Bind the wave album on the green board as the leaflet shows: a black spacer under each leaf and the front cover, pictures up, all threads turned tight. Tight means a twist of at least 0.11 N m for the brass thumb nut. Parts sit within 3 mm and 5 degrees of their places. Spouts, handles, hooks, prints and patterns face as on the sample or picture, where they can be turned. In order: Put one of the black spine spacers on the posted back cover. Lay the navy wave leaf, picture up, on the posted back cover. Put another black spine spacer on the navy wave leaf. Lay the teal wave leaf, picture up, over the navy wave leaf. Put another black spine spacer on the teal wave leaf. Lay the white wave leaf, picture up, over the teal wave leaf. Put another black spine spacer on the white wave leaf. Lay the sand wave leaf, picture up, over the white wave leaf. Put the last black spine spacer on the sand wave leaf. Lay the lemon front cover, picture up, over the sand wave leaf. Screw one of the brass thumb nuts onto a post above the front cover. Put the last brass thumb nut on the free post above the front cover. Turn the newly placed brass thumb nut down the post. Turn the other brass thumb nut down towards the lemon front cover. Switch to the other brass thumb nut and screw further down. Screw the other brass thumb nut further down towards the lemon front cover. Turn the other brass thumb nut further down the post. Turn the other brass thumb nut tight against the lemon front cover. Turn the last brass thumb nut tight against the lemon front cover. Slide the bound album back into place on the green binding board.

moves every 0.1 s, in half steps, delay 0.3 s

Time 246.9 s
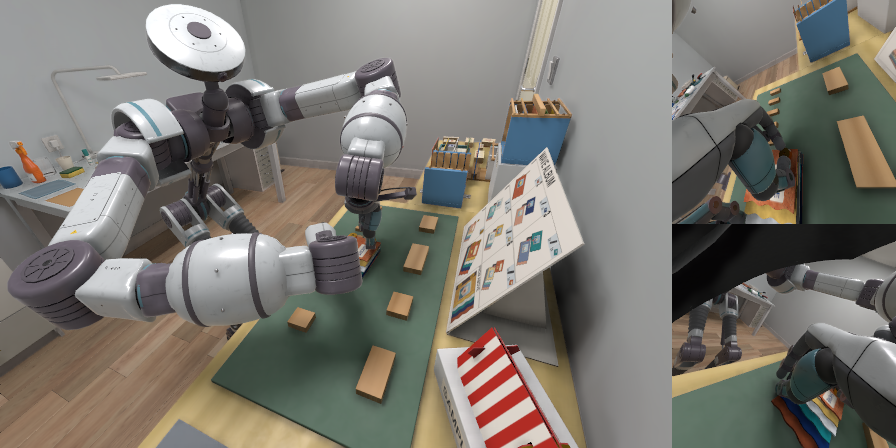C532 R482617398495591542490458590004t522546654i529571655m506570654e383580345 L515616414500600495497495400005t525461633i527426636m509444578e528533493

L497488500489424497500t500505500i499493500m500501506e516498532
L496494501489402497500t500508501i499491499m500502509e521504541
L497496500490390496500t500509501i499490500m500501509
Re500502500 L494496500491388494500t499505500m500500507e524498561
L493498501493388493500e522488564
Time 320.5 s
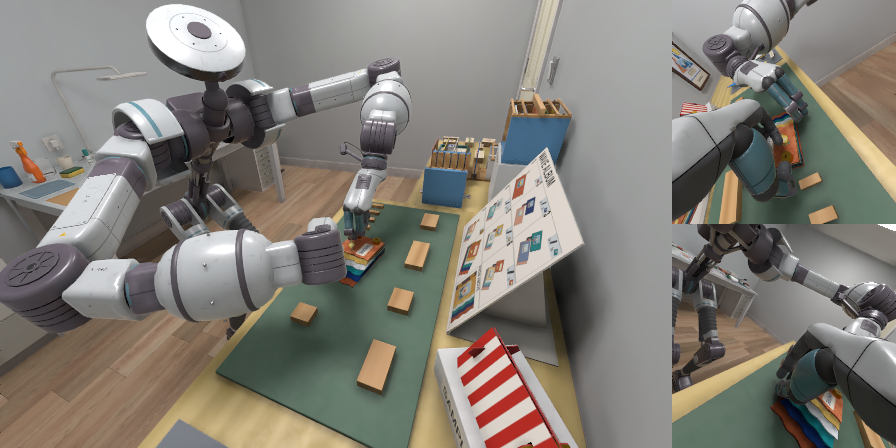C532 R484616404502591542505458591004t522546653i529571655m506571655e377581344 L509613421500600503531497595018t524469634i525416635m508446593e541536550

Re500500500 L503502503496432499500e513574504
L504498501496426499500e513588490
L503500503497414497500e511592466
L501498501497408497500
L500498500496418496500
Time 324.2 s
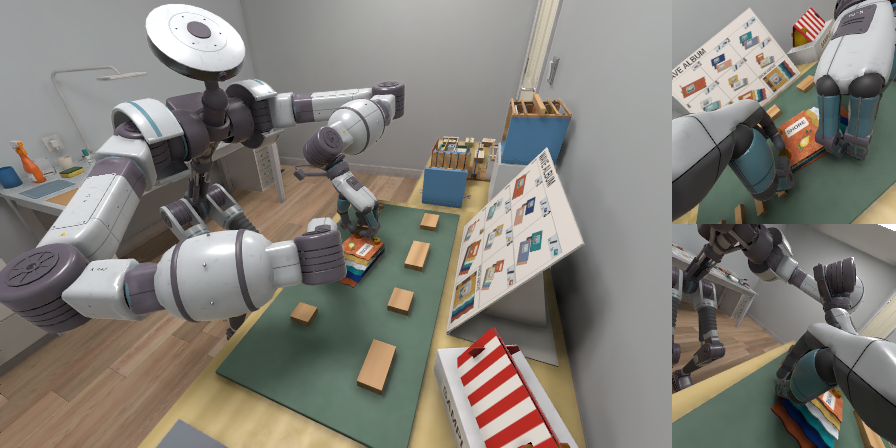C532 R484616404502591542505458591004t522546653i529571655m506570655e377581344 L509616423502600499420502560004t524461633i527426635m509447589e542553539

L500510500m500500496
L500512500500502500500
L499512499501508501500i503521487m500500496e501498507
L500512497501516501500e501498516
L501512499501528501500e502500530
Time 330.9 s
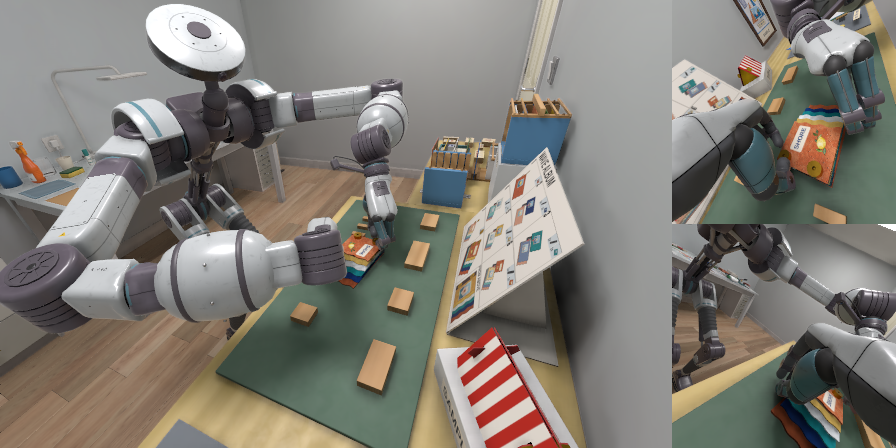C532 R484616404502591542505458591004t521546653i529571655m506570655e377581344 L520616413500600498477502597011t524464632i526419634m509446591e542552550

L499500501t500499501i500501501
Lt500495500i500504500
L499502501i500505500
L500506500i501505500
L500508500t500503500i501504500
L500508500i501505500
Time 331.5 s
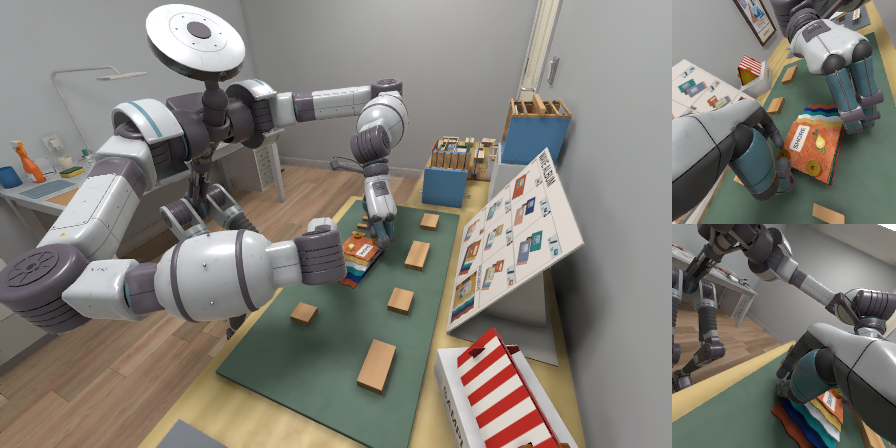C532 R484616404502591542505458591004t521546653i529571655m506570655e377581344 L520616413500600498477502597008t524462633i526421635m509446593e542552550

L501508499500508500500t500500499i500503499
L500506500500518500500t500497499m500500498
L500504500501532499500t500495499i500503499m500500497
L499504499500540500500t501495499m500500496e500496500
L500504497500544500500t501495499i501505499
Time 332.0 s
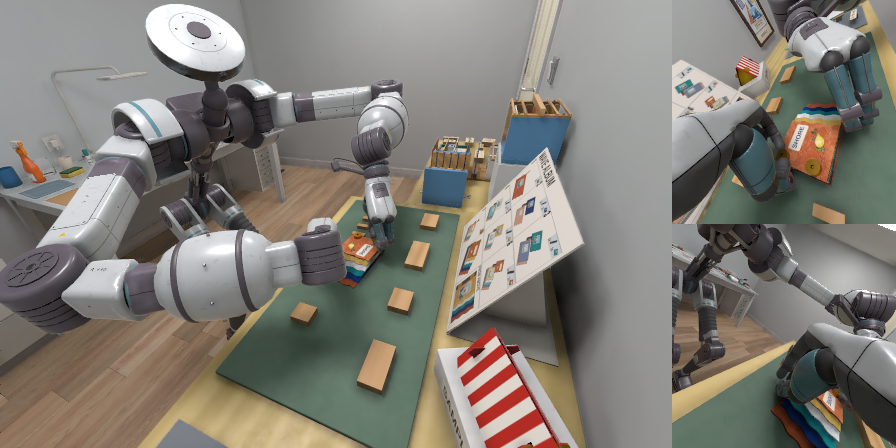C532 R484617404502591542505458591004t521546653i529571655m506570655e377581344 L520617413500600498481502598007t524463633i527427634m509446593e543552550

L500504497500544500500t500494498i501505498m500500498
L499504499501538501500i501506498m500500498
L499504499501528501500t499493498
L500504500500516500500i501507497
Lt498491497i501508496m500500499
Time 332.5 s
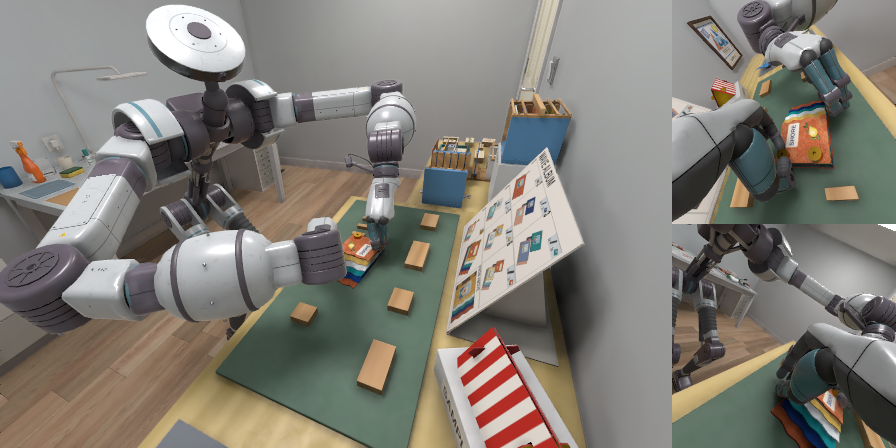C532 R484616404502591542505458591004t521546653i529571655m506570655e377581344 L520617413500600498515502599006t526462633i527426635m509446588e543553550

hold
Lt498491497i502509496m500500499
hold
Lt498490496i502511495m500500499
hold
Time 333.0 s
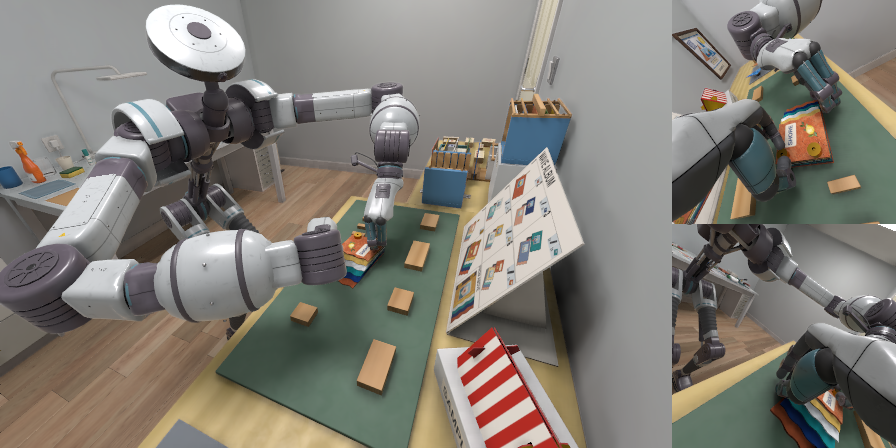C532 R484616404502591542505458591004t521546653i529571655m506570655e377581344 L520617413500600498524502597006t526462633i527426635m509446586e543555549

Lt498489495i502512494m500500498
L501506499
Lt499488495i503513494
hold
L500506500t499486495i503514493m500500499
hold
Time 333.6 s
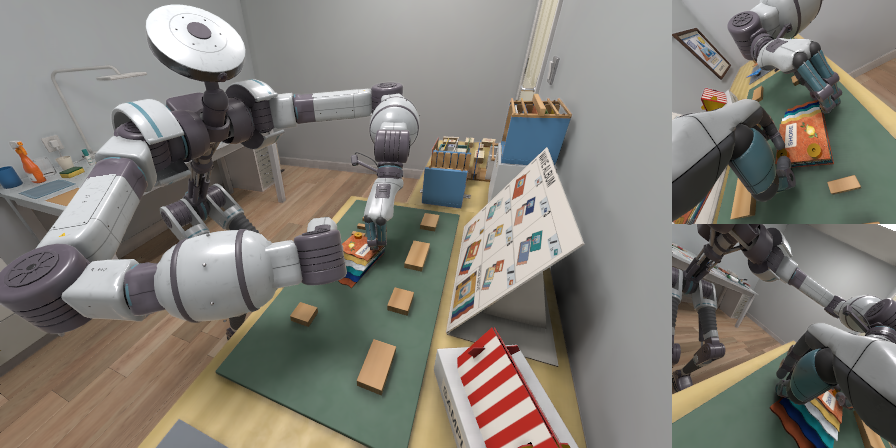C532 R484616404502591542505458591004t521546653i529571655m506570655e377581344 L520617413500600498524502597005t526461633i527426635m509446584e543555549

Lt498485494i501515492
Rt500499500
Lt499485493i503516491m500499499
hold
Lt500484492i504517490m500500499
hold
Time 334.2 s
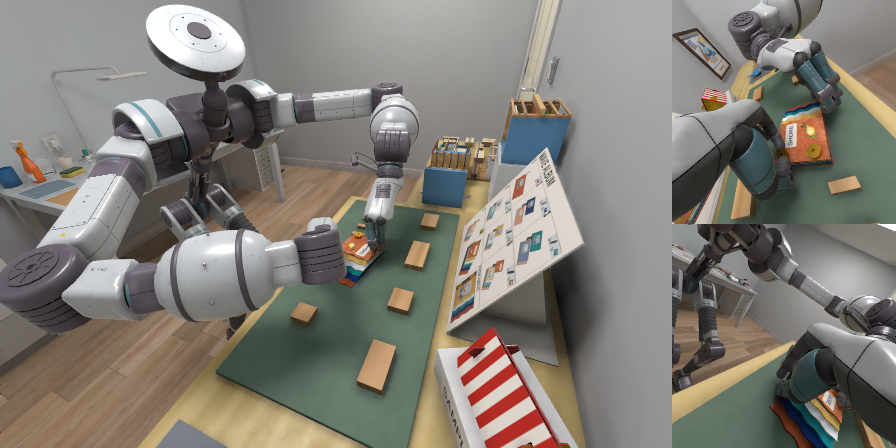C532 R484616404502591542505458591004t521546653i529571655m506570655e377581344 L520617413500600498524502597005t525461633i527426636m509446583e543555549

Lt499483492i500517490m500500499
hold
Rt499500500 Lt500482491i497516490m500499499
hold
Lt501481491i498518489m500500499
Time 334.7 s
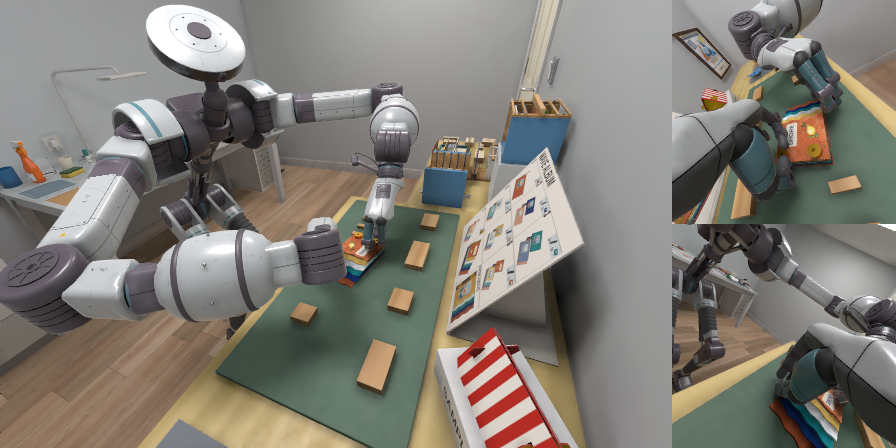C532 R484616404502591542505458591004t522546653i529571655m506570655e377581344 L520617413500600498523502597004t525461633i533428635m509445582e543555549

hold
Lt502480491i497519489m500500499
Lt505480490i500520487m500500499
hold
hold
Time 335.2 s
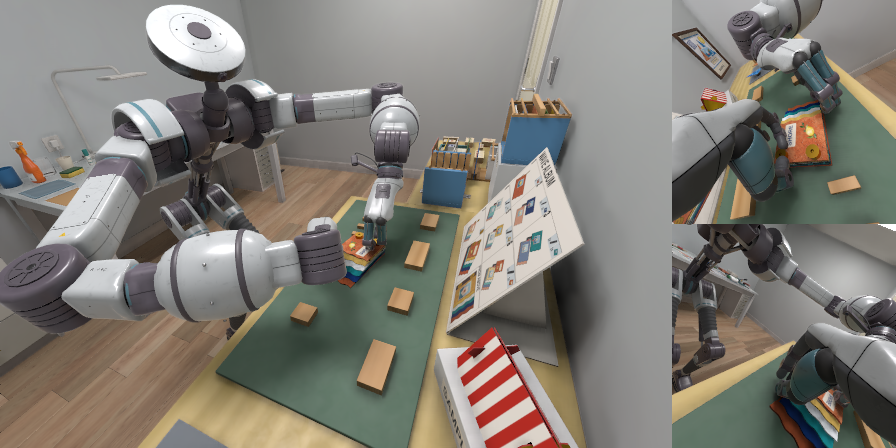C532 R484616404502591542505458591004t521546653i529571655m506570655e377581344 L520617413500600498524502597004t522460633i531427636m509444580e543555549

hold
L501504501t502485493i503515491m500500499
L501502501t501496498i501505498m500500499
L503500500t500501500i499500500m500500501
L504496501i499499500m500500501
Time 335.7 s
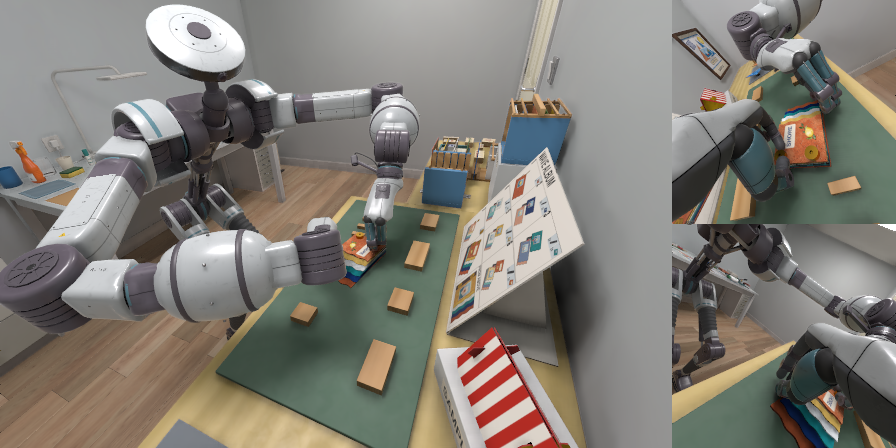C532 R484616404502591542505458591004t521546653i529571655m506570655e377581344 L520617412500600498524502597005t524461633i527426636m509445580e543555548

L506494500t500501500i500499500
L506494500t499501500i500499500
Lt500504500i500496500
L501500499t500506500i499492499m500501504
Lt500504500i499494499m500501508
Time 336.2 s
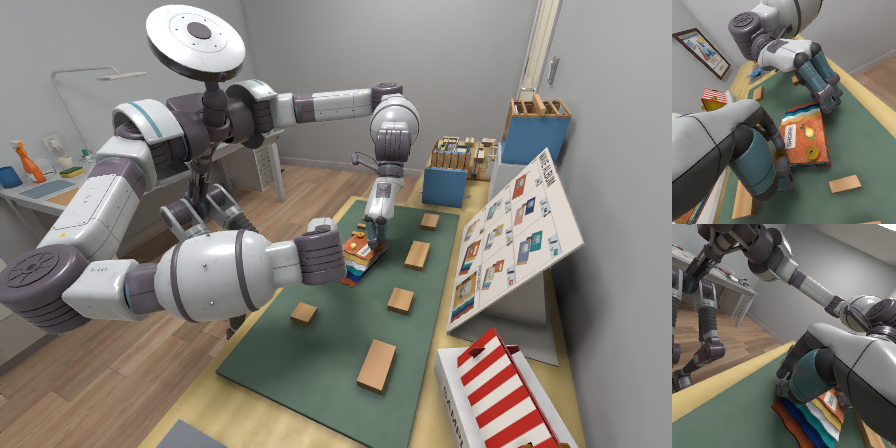C532 R484616404502591542505458591004t521546653i529571655m506570655e377581344 L520616413500600498524502597007t524462633i527425636m509445580e543554549

Lt500501500m500501509
Lm500500507
Lm500500505
Lt500499500i500502500m500500504
L503500500i500501500m500500502
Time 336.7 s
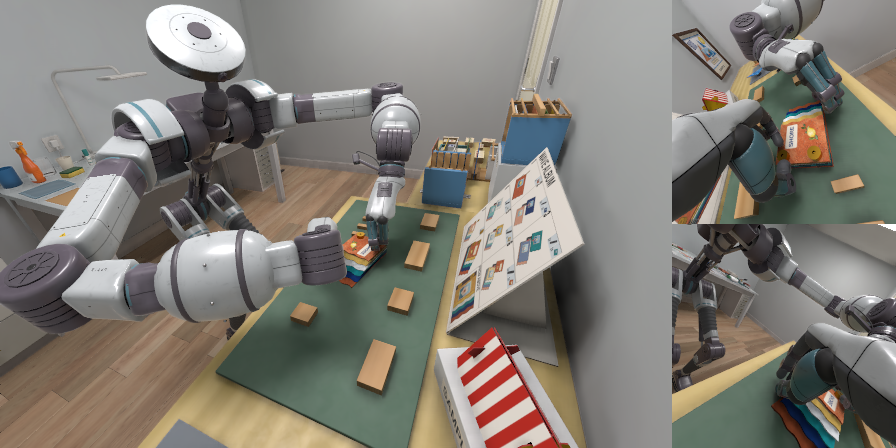C532 R484616404502591542505458591004t521546653i529571655m506570655e377581344 L521616412500600498524502597015t524467633i526418635m509446587e543554549

L504500499t501496499i501504498m500500499
Lt500500501i500501500m500499500
Lt500498499i500503499m500500499
Lt500501501i500499501m500500501
Lt500500501
